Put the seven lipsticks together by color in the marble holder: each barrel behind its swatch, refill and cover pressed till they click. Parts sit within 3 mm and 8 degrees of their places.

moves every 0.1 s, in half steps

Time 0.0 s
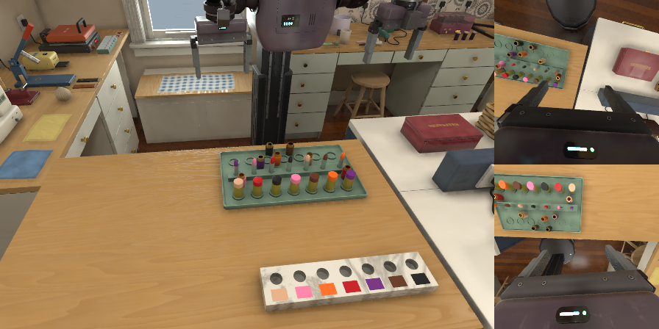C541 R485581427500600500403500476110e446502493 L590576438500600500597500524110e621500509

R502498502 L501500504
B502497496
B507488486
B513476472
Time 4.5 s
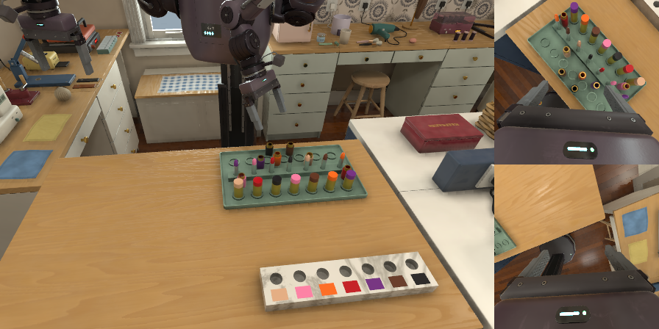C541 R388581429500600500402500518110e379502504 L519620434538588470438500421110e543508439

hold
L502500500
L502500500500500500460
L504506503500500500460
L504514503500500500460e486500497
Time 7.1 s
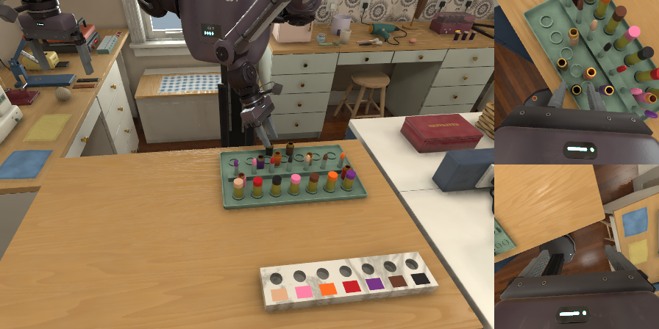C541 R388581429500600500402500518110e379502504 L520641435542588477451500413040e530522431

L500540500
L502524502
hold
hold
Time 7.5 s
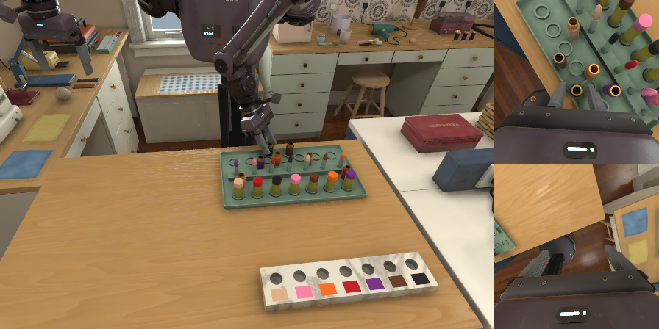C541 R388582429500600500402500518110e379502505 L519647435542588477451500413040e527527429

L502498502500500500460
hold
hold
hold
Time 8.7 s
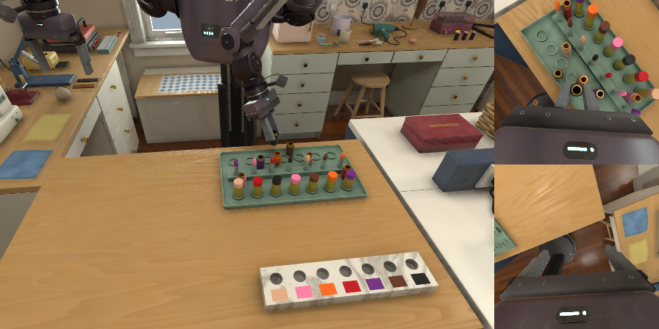C541 R387581429501600500402500518110e379502505 L523631430539588473443500418024e537514435

L554454431500522500500e596466531
L559476418500522500500e607502517
L560492414500522500500e613530508
L564502415498522500500e619552507
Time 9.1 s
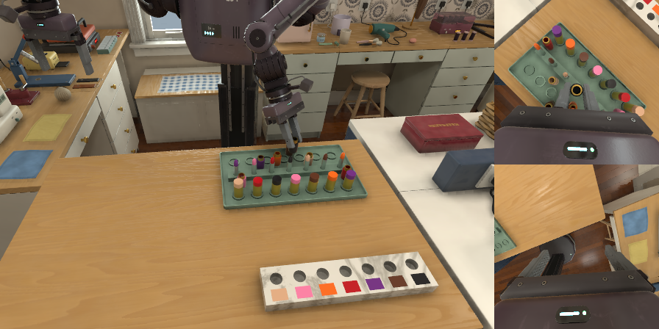C541 R388582429500600500402500518110e379502504 L535626411534588467430500428024e561512440

L564504415498522500500e611560514
L563506417498524500500e604564522
L563506417498524500500e595572527
L564506415498522500500e584578529
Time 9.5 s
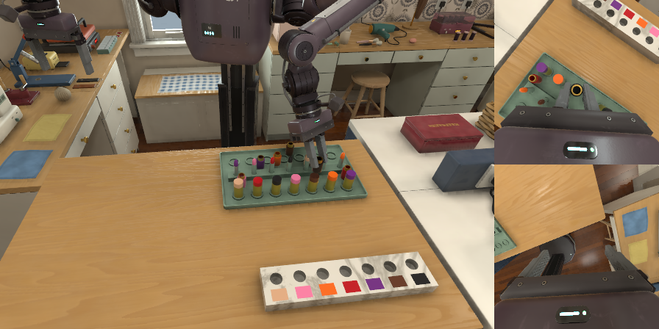C541 R388581429500600500402500518110e379502505 L549628392528588461419500441024e585527445

L562506414498522498500e568578528
R500500502 L562506414498524498500e552570526
L560504414500524500500e538558524
L559504416500522500500e526554515
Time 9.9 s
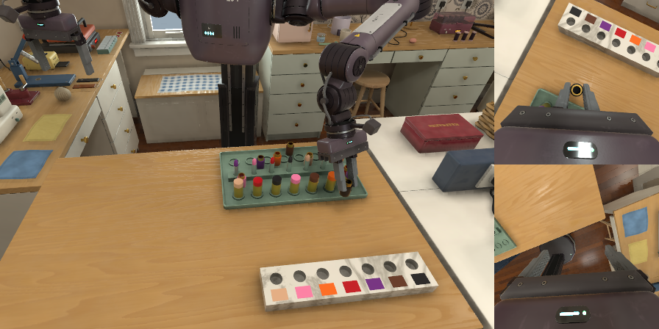C541 R388581429500600500402500518110e379502505 L563629373521588458410500456024e597542451

L559504418498522500500e513544505
L559504416498524500500
L558504413498524502500
L553504415498524502500
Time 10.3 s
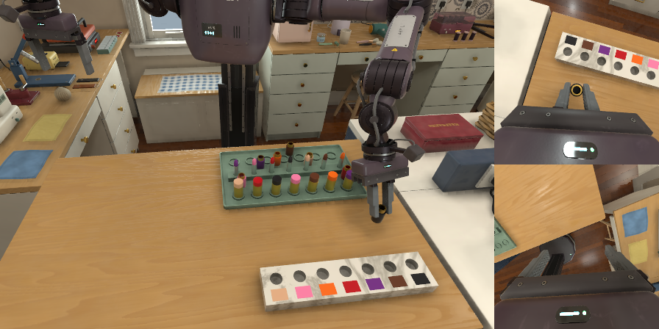C541 R388581429500600500402500518110e379501505 L577631354513588455404500472024e599548452

L553506415498524500500
L551508418498524500500
L547510426498522500500
L534514443498514500500
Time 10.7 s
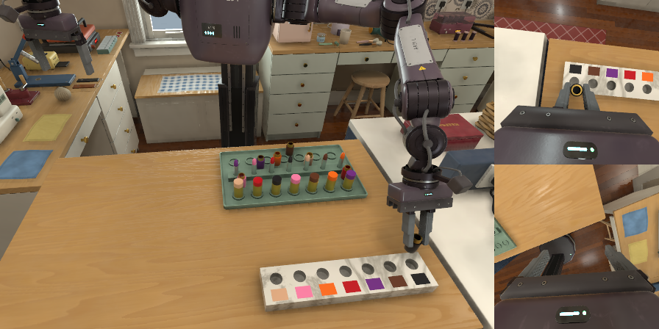C541 R388581429500600500402500518110e379501505 L590634337506588453401500487024e592550444

L517518465
L503512484
L496506497500500500500
hold
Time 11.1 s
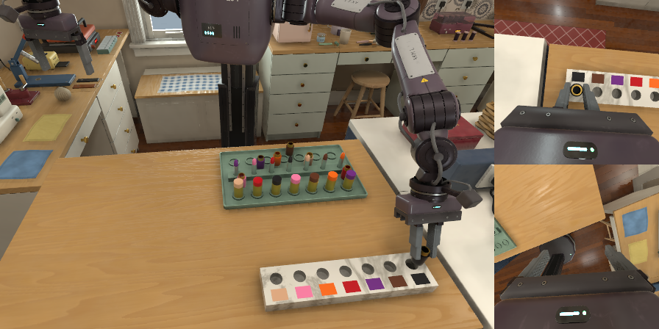C541 R388581429500600500402500518110e379501505 L591637334506588453401500488024e588552439

hold
hold
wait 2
L497496504
L495496503
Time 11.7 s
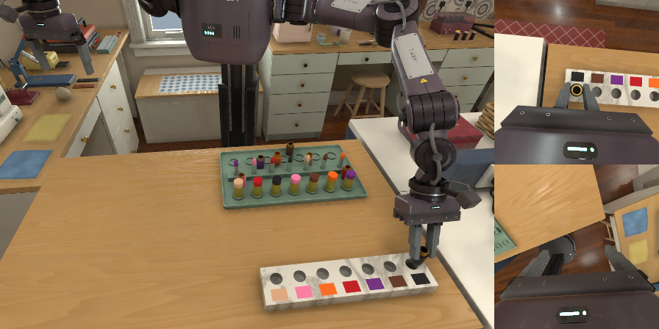C541 R388581429500600500402500518110e379501505 L591637334506588453401500488024e588552439

hold
hold
hold
L499506506
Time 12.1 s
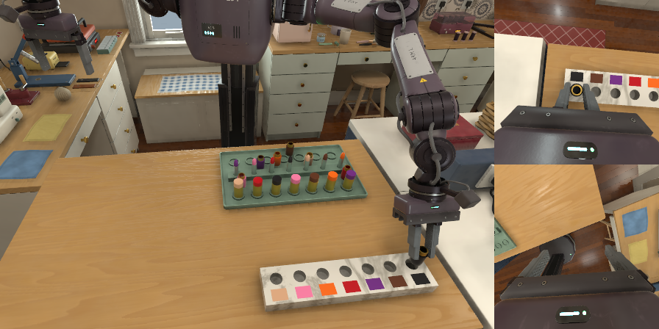C541 R388581429500600500402500518110e379501505 L590637334506588453401500488024e587552439

L496514507
L497514506
L499514504
L500514502
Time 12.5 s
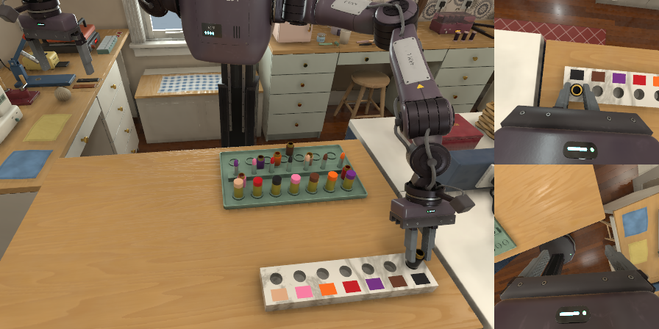C541 R388581429500600500402500518110e379501505 L590641334506588453401500488024e587554439

L500512502
L499514504
L499516504
L497512504
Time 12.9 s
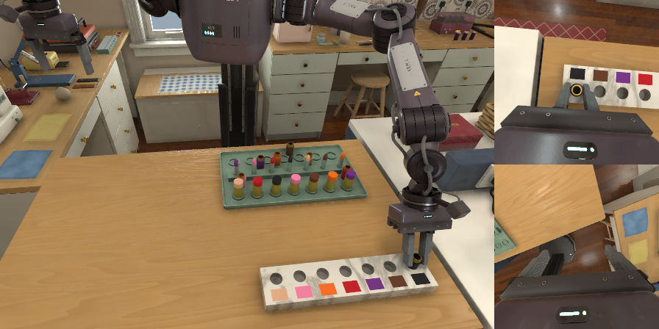C541 R388581429500600500402500518110e379501505 L590645334506588453401500488024e587555438

L497504504
L499502504
hold
hold
hold
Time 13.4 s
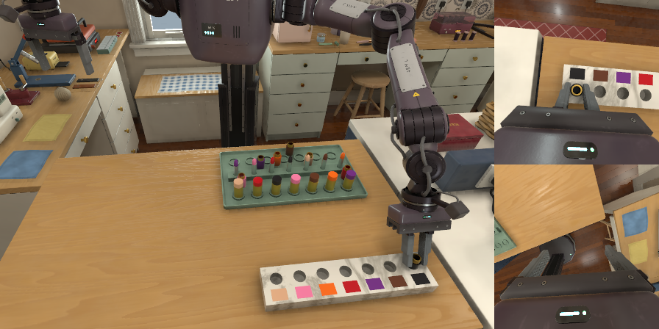C541 R388581429500600500402500518110e379501505 L590645334506588452401500488024e587556438

L499502504500500500514
hold
hold
hold
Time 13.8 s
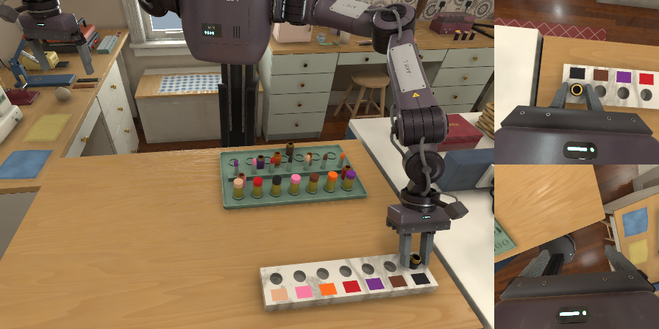C541 R388581429500600500402500518110e379501505 L590645334506588452401500488038e587556438

hold
hold
L499482504
L499462504
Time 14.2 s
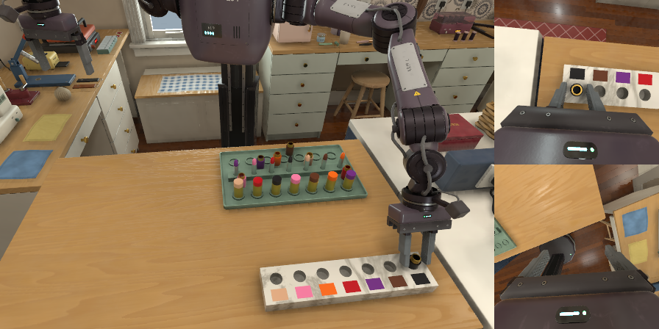C541 R388581429500600500402500518110e379501505 L590643334506588452401500488038e587556439

L490450520500492500500
L474450550500476500500e529466530
L461462576500466500500
L454478589500464500500
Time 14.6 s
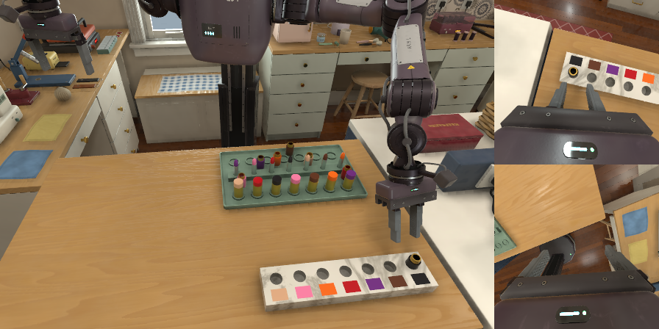C541 R388581429500600500402500518110e379502505 L584634346514588454405500470038e594549445

L453490593500464500500
L451496594502462500500
L451498594502462500500
L451496594500462500500
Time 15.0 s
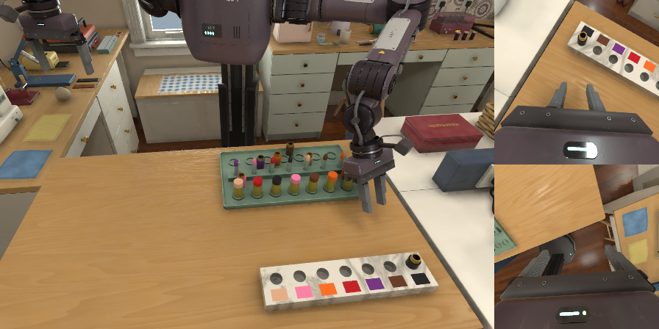C541 R388581429500600500402500518110e379501505 L574633366526588460417500445038e598549451

L451496596500462500503e487490485
L451496596502462500500
L451496596502462500500e471482470
L448498598502462500500e455460461
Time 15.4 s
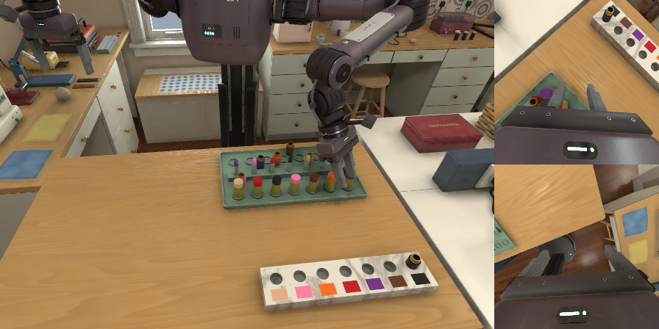C541 R388581429500600500402500518110e379502505 L563632387536588468435499424041e595547448

L448498598502462500500e437434455
L450496598502462498500e425428455
L450496598502462498500e422436460
L452498599502462500500e421446466
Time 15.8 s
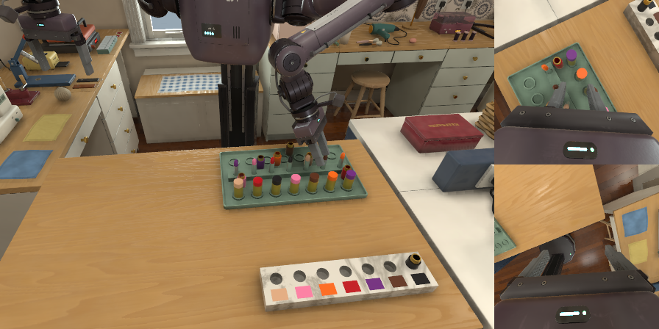C541 R388582429500600500402500518110e379502504 L551632407544588479459499409041e582533439

L452496599502462500500e416448471
L450496600502462500500e409448476
L450502598502460500500e405452483
L453508593502460500500e416472483
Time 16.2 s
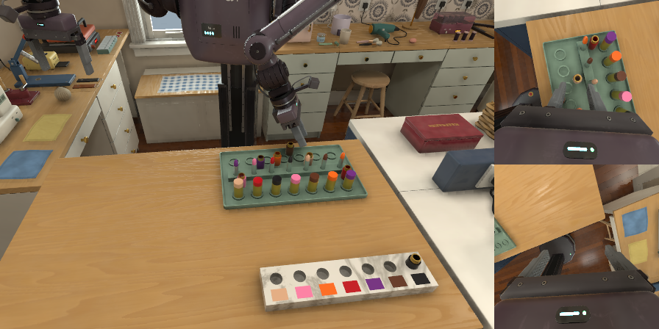C541 R388582429500600500402500518110e379502504 L541631428548588492486499401041e563521435

L461518576502470500500e439502480
L474530548e460520478
L489528524504496501500
L498514510
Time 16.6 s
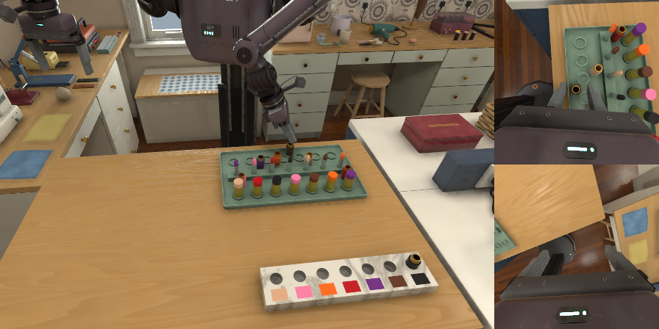C541 R388582429500600500402500518110e379502504 L536636437548588498496500400041e554523431

hold
hold
hold
hold
hold
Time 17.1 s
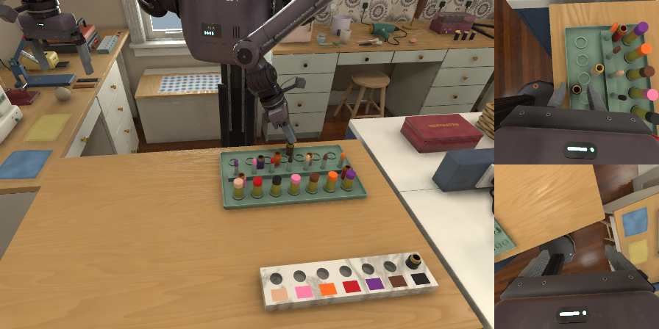C541 R388581429500600500402500518110e379501505 L536637437548588498496500400041e554523431

L504502499
hold
hold
hold
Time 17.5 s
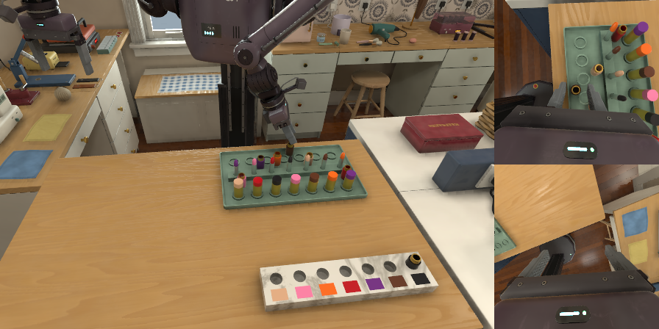C541 R388581429500600500402500518110e379502504 L536637436548588499496500400041e554524431

L502520502
L500542502
L500546502498500500500
L502540500
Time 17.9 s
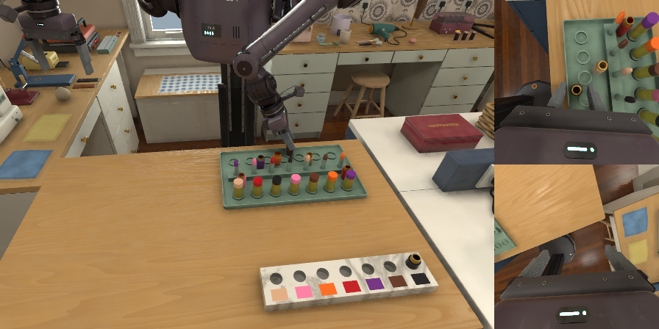C541 R388581429500600500402500518110e379502504 L536644437548588498496500400041e551529428

L502522502
L502506502
hold
L502498502500500500460
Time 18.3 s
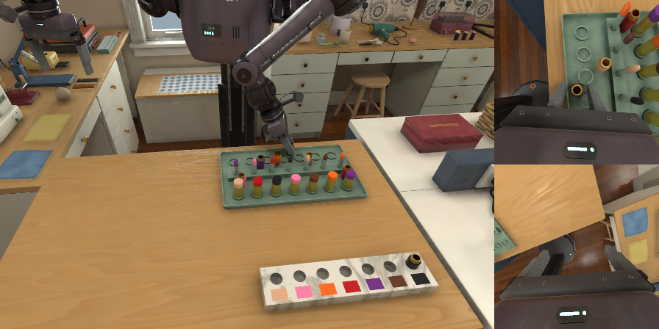C541 R388581429500600500402500518110e379501505 L536647437548588498496500400041e550531427

hold
hold
hold
hold
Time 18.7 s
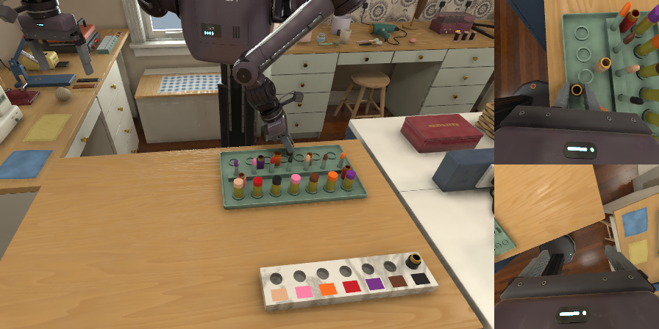C541 R388582429500600500402500518110e379502505 L536647436548588498496500400024e550531427

hold
L502496502
L502478502
L504454499500502500500
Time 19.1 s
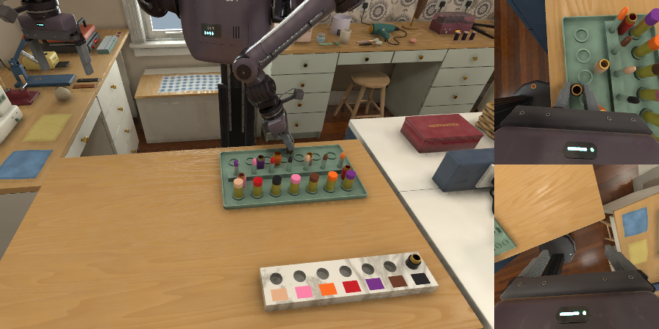C541 R388582429500600500402500518110e379502505 L536644436548588498496500400024e551530427

L509430483500516500500e526442532
L517418465500530500500e536432544
L526432440500536500500e548446544
L536454419500536500500e552466539
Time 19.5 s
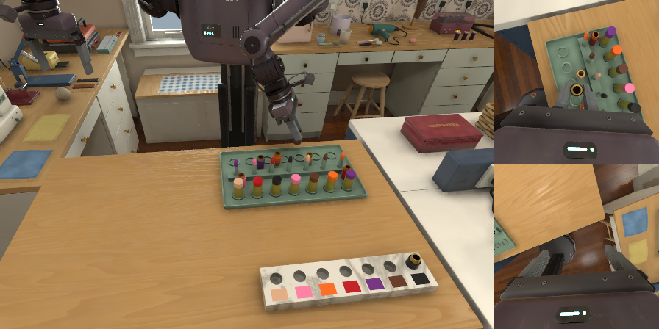C541 R388581429500600500402500518110e379502505 L540629426546588488474500403024e559517436

L541476406500536500500
L542492402500538500500
L542502402498538500500e549518512
L542504402498538500500e557534509
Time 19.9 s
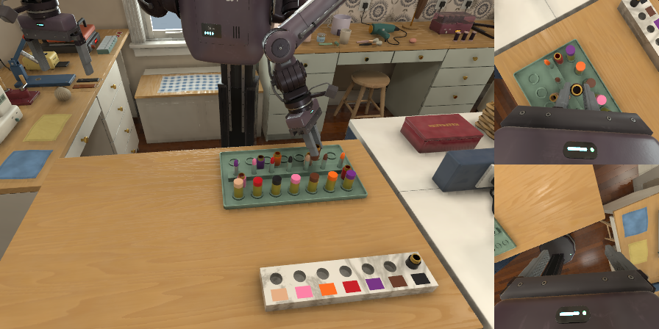C541 R388581429500600500402500518110e379502504 L549627404541588476448500414024e571517441

L541506404498538500500e561544510
L541508404498538500500e557546511
L539508404498538500500e555554511
L540506402498538500500e553564510
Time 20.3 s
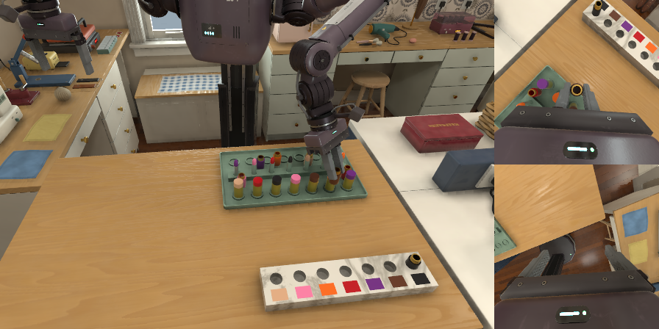C541 R388581429500600500402500518110e379502505 L558629383533588465426501432024e584527444

L540508402498536500500e549566512
L539508404498536502500e535562507
L539506404498538500500e522552502
L537506403498538500500e511548496
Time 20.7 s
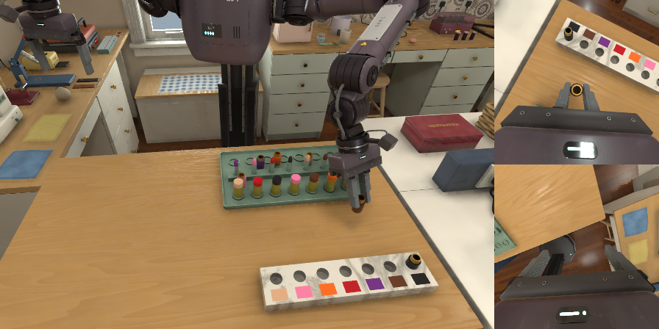C541 R388581429500600500402500518110e379502505 L567630361522588457410501455024e592539446

L537508405500538500500e500548488
L537508405500538500500e488546477
L534512409498538502500
L529514416498534502500
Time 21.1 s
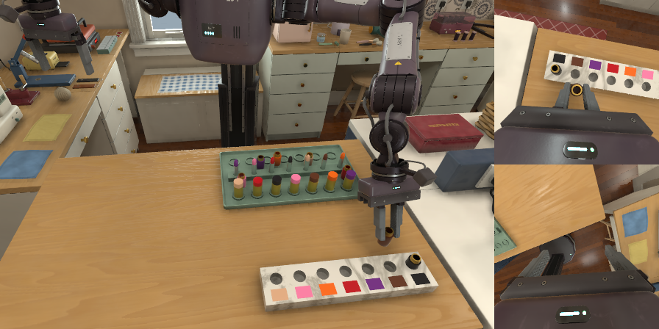C541 R388581429500600500402500518110e379502505 L576633340509588453402500482024e591548443

L520516439498522500500
L509520463
L503516484
L498508498
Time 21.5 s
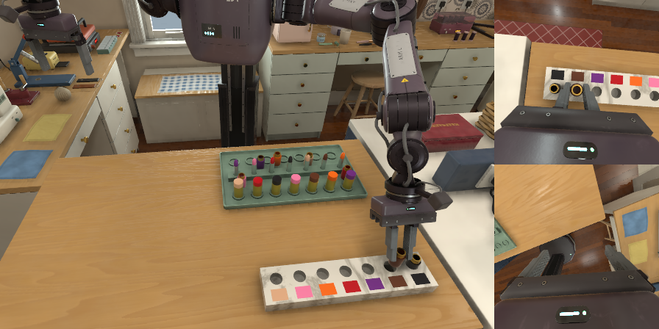C541 R388581429500600500402500518110e379502505 L579637332506588452401501488024e585551437

hold
hold
hold
hold
hold
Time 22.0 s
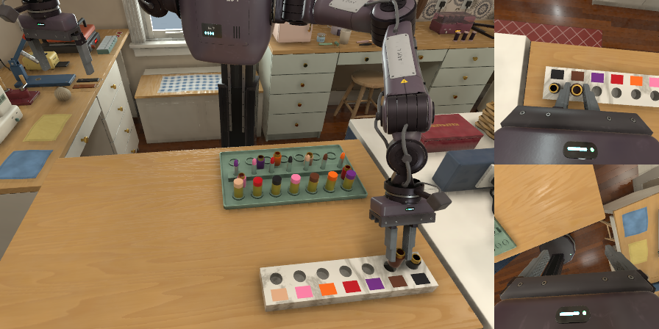C541 R388581429500600500402500518110e379502505 L578637333506588452401500488024e585552437

hold
L497496504
hold
L497496504
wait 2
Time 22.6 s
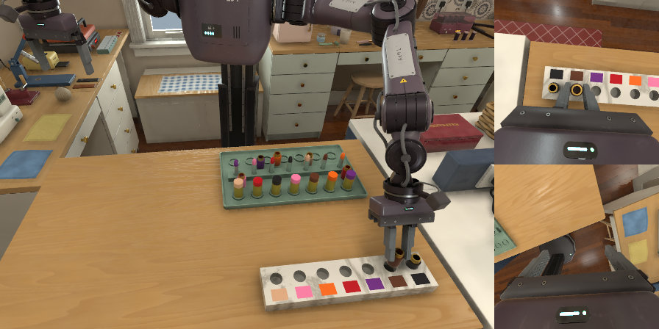C541 R388581429500600500402500518110e379502505 L578637333506588452401500488024e585551437

L499504504
L499510504
L500514502
L500514502
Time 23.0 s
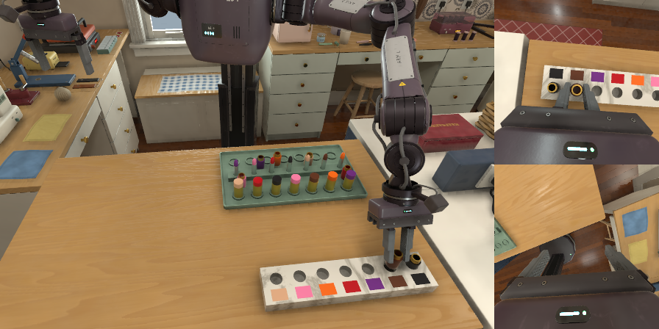C541 R388581429500600500402500518110e379502505 L578639333506588452401500488024e584553437

L499514504
L499512504
L499514504
L499516504
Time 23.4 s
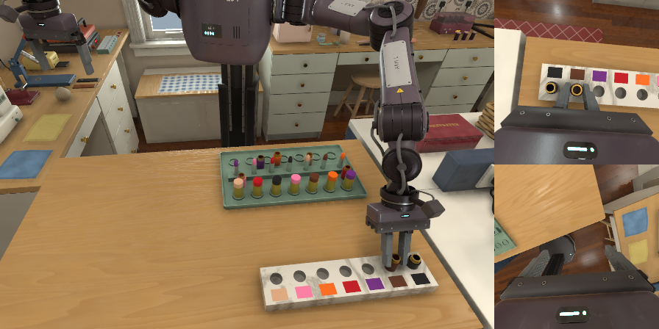C541 R388581429500600500402500518110e379502505 L578643333506588452401500488024e584554436

L500512502
L500506502
hold
hold
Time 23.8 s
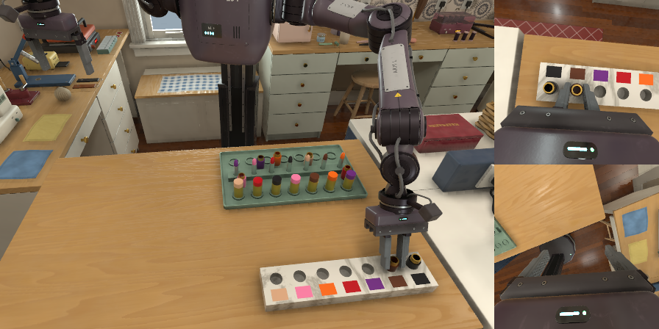C541 R388581429500600500402500518110e379502505 L578645333506588452401500488024e583555436

L499502504502500500514
hold
L499502504500500500500
hold
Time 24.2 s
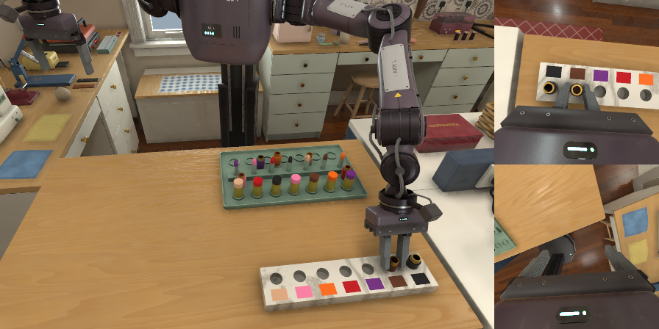C541 R388581429500600500402500518110e379502505 L578645333506588452401500488032e583555436

hold
hold
L499484504
L499462504
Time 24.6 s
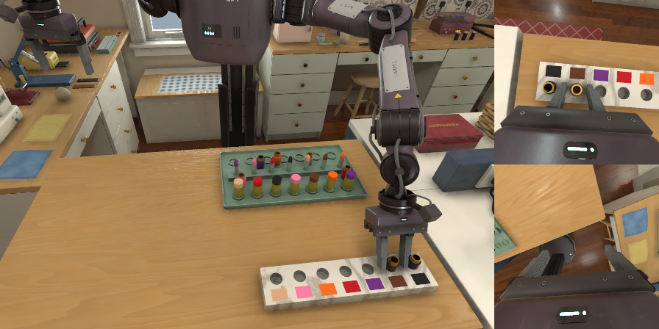C541 R388581429500600500402500518110e379502505 L578644333506588452401500488038e584555436

L491444515
L473438535
L458448557
L447470573
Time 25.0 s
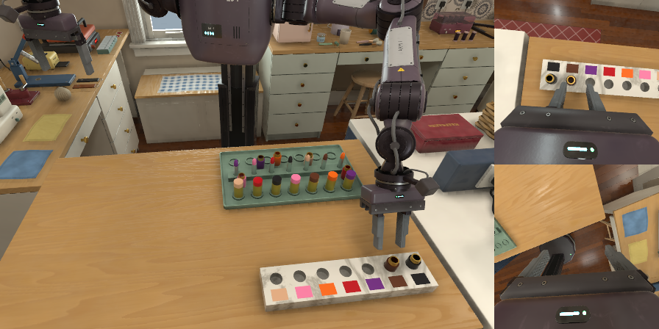C541 R388581429500600500402500518110e379502505 L573633340506588452401500488038e590549442

L440488580e527490528
L435496581e520492522
L435498581e517496520
L437500581e511498514
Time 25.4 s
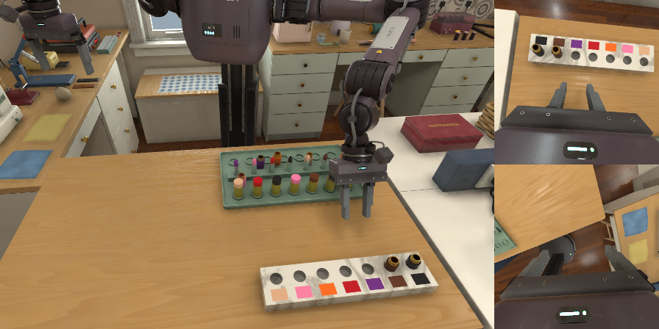C541 R388581429500600500402500518110e379501505 L559631357506588452401500488038e596548449

L439498582502500500503
L439498584
L437498581
L437498581
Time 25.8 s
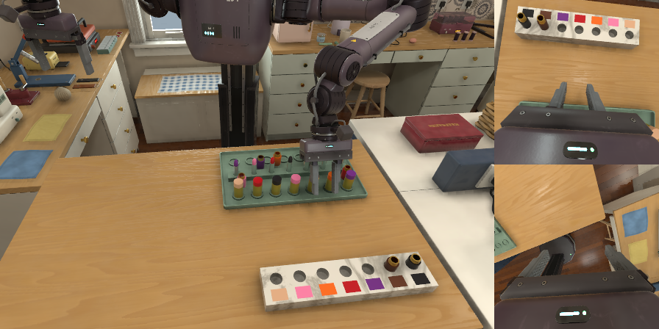C541 R388581429500600500402500518110e379502505 L545631375506588452401500488041e598548451

L437500581
L437500581
L437498581500500500500e471484470
L439498584e461480462
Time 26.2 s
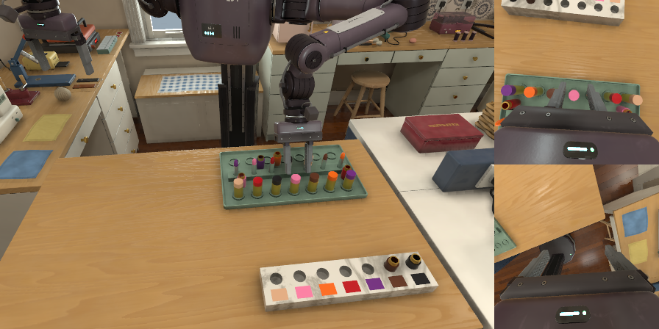C541 R388581429500600500402500518110e379502504 L531631392506588452401500488041e594546447

L439498582e448482453
L437498581e429472445
L438504579e409452443
L443510574e394446449
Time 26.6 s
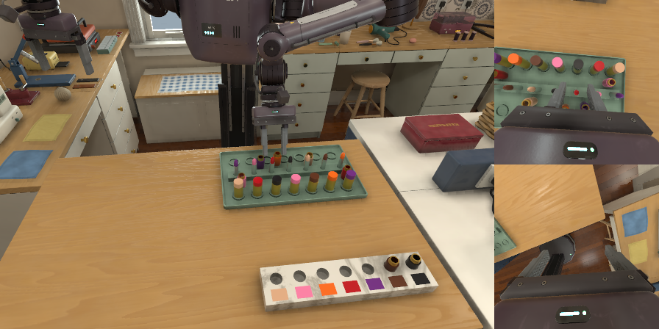C541 R388581429500600500402500518110e379501504 L518631410506588452401500489041e579539435

L456520561e400458460
L474528540e428482474
L488526520e465502483
Le487504493
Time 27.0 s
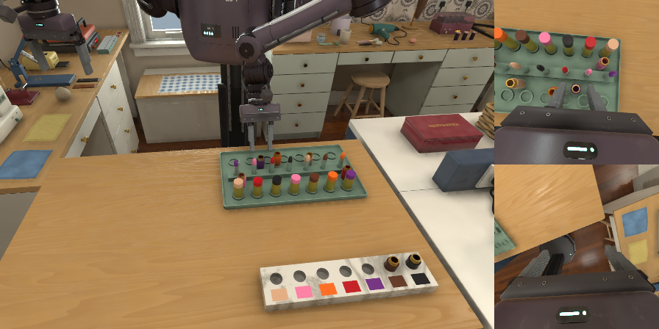C541 R387582429500600500402500518110e379502505 L511636419506588452401500488041e562534429

hold
hold
hold
hold
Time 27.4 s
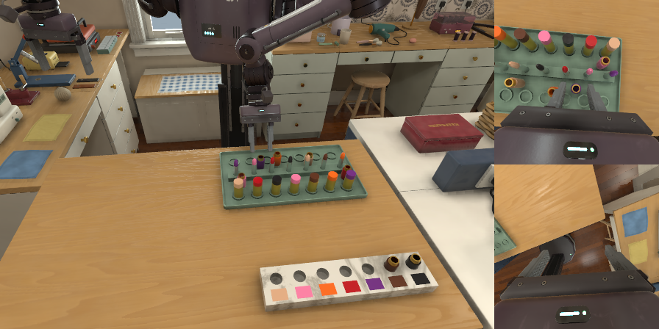C541 R388581429500600500402500518110e379502505 L511637419506588452401500488041e562534429

hold
L504500501
hold
hold
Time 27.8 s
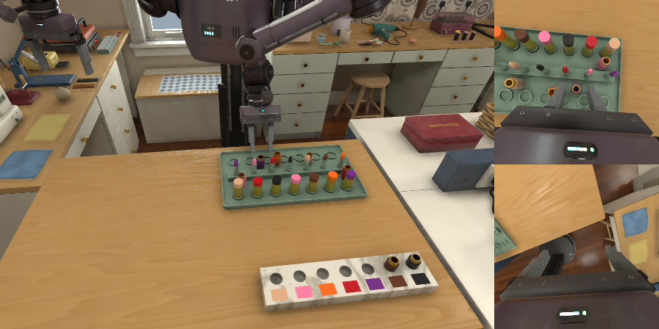C541 R388581429500600500402500518110e379502505 L511637419506588452401500488041e562534429

hold
L502522502
L500542500
L500546500
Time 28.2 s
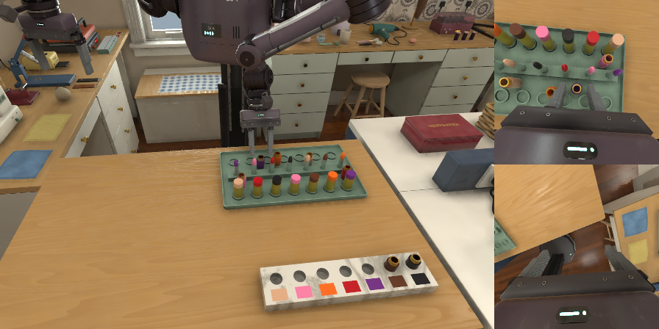C541 R388581429500600500402500518110e379502505 L511641419506588452401500488041e561537427

L502538500
L502522502
hold
L502500502
